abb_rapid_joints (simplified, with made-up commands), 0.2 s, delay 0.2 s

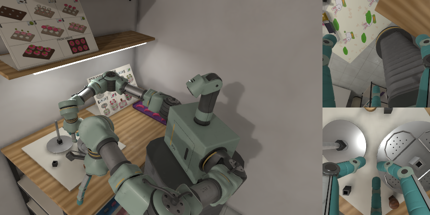R joints 102 56 -107 96 -134 118 43, 488 -417 936, -7 -28 -96, -74 66 -14, 30, tips 0 -30 146, 9 5 147, -26 15 147. L joints 113 20 -88 98 -108 119 -51, 450 49 1105, 0 0 -100, 0 -100 0, 142, tips 0 82 147, 71 -41 147, -71 -41 147. Torso joints 338. Base. Camera 522 495 1721, -43 -72 -55, -89 43 13
T_ROB_R: MoveAbsJ [101.5,55.7,-106.6,96.5,-134.1,117.5,42.7], v10, fine, tool0;
T_ROB_R: g_MoveTo 30.5;
T_ROB_R: Set_thumb [0.0,-30.2,146.2];
T_ROB_R: Set_index [8.5,4.7,146.7];
T_ROB_R: Set_middle [-25.7,15.0,146.9];
T_ROB_L: MoveAbsJ [112.9,20.3,-88.1,97.6,-107.8,119.1,-51.4], v10, fine, tool0;
T_ROB_L: g_MoveTo 142.1;
T_ROB_L: Set_thumb [0.0,82.0,146.6];
T_ROB_L: Set_index [71.1,-41.0,146.5];
T_ROB_L: Set_middle [-71.1,-41.0,146.5];
Set_torso [338.0];
Set_base [0.0,0.0,0.0];

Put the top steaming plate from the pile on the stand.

T_ROB_R: MoveAbsJ [107.1,53.0,-114.4,96.2,-125.9,120.0,5.7], v200, fine, tool0;
T_ROB_R: g_MoveTo 30.6;
T_ROB_R: Set_thumb [0.0,-29.7,145.9];
T_ROB_R: Set_index [8.1,5.2,146.5];
T_ROB_R: Set_middle [-26.2,15.1,147.4];
